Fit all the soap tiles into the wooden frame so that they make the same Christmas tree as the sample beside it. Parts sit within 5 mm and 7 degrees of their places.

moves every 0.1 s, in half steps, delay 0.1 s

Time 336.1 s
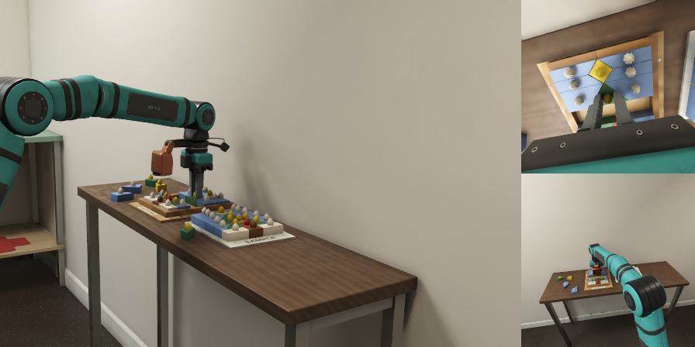C511 R457601677500600500555500417021

R477454502500516500500
R452458510500534500507
R418468520500562500500
R388476530501584498500
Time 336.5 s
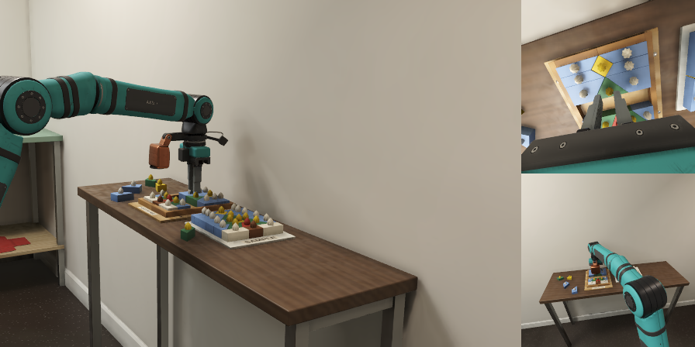C511 R454595678500600500546500411028

R364484536500602500500
R349488539502612501500
R344492541502618501500
R342498541502620501500
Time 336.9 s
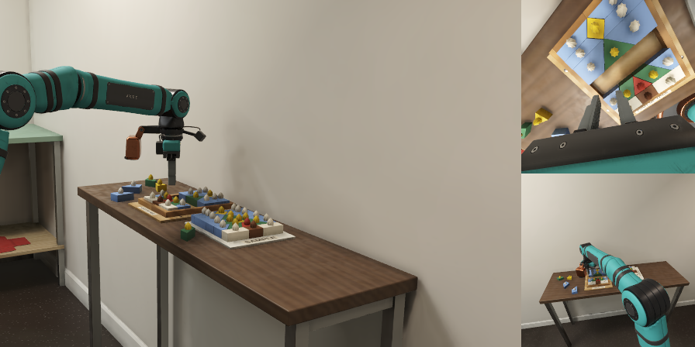C511 R436593683500600500503500400028

R344502541502618501500
R351506539502612501500
R373508533502596501500
R400506525502576501500
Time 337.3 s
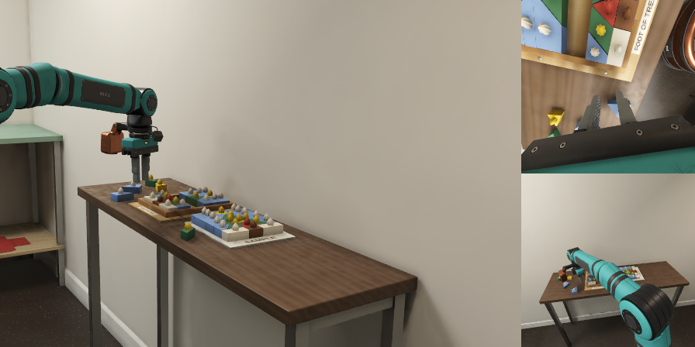C511 R410594690501600500437500422028

R436504514501548502500
R465500507
hold
R494498498500502500500
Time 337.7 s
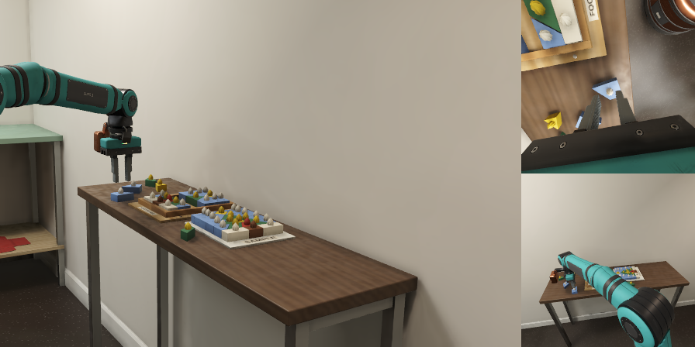C511 R400595692500600500419500442028

hold
hold
R498518499500500500500
R498538499
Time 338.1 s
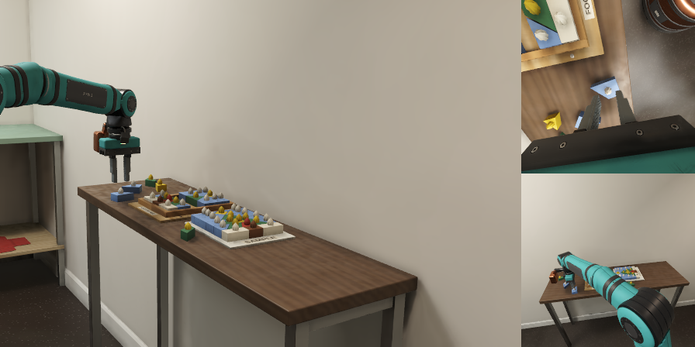C511 R399595693500600500419500442028

R498548499
R499542498
R499526498
hold
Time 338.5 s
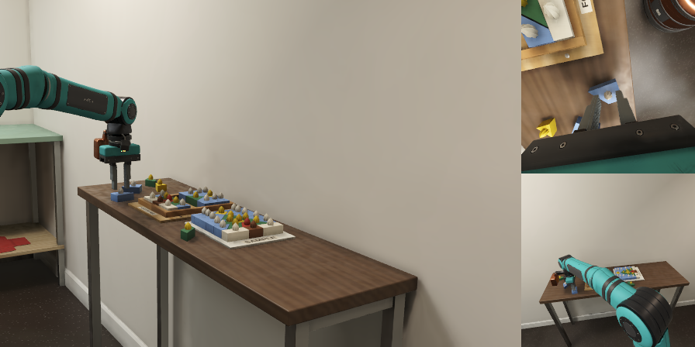C511 R399602693500600500419500442028

R499504498
R499500498500502500479
hold
hold
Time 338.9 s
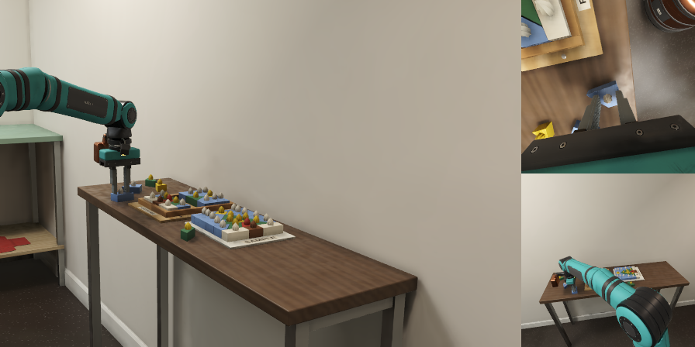C511 R399604693500600500418500442025

hold
R499494498
R499478498
R503458497500498500500
R518436488500486500500
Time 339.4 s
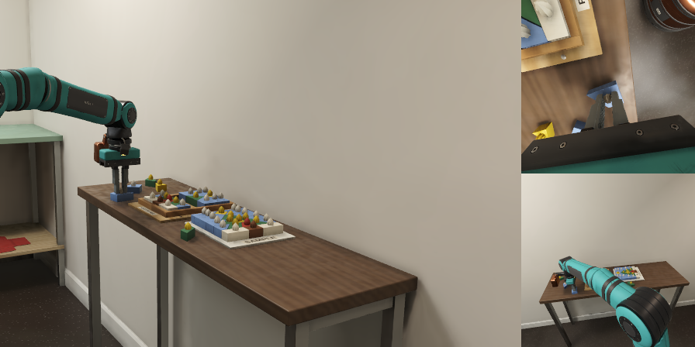C511 R399603693500600500418500443013

R537422477500474500500
R567424460500454500500
R592432444500438500500
R613452433500424500500
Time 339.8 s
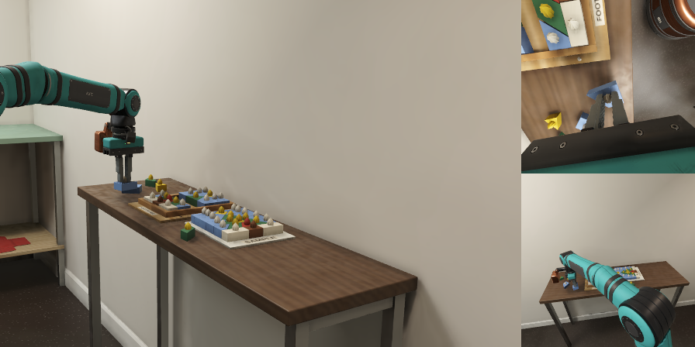C511 R405592689500600500428500431013

R623468427500416500500
R628484424500412500500
R630492423501410498500
R630498423501408498500
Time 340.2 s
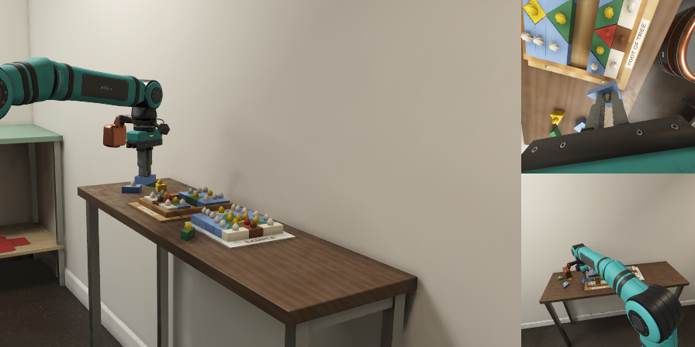C511 R424587679499600500465500406013

R630502423501408498500
R625506426499412498500
R620508430499416498500
R601506440499430498500
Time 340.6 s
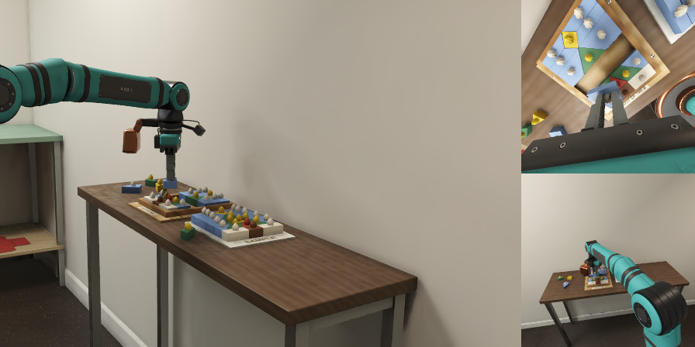C511 R445588667500600501513501401013

R579506453498444499500
R550502468498464499500
hold
hold
